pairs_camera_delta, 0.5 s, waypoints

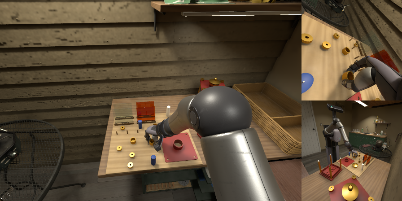R 4 199 659, 0 80 60, -72 -42 55, 21, tips 13 21 104, 20 53 105, 6 56 105, -8 34 49. Base. Camera 594, 0 -79 -61

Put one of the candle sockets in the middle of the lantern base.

position x=+91 y=-53 z=-34 grip=-15 thumb thumb_x=+1 thumb_y=+14 thumb_z=-3 index index_x=-1 index_y=-5 index_z=-2 middle middle_x=-1 middle_y=-7 middle_z=-2 ring ring_x=+0 ring_y=+1 ring_z=-2 | base forward=+0 left=+0 turn_left=+0.0
